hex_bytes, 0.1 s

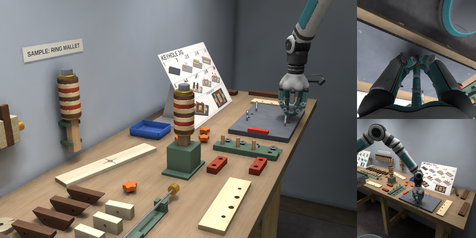R 426 421 1325, 0 100 0, -84 0 -55, 5, tips 0 -8 146, 10 -2 146, 7 9 146, -6 10 146, -9 -2 146. Base. Camera 1309, 0 32 95, 100 1 0

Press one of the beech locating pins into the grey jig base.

7FF7FD7DF800800800C5C80080080080080080080E7F68018008008008077EC7FE800800800
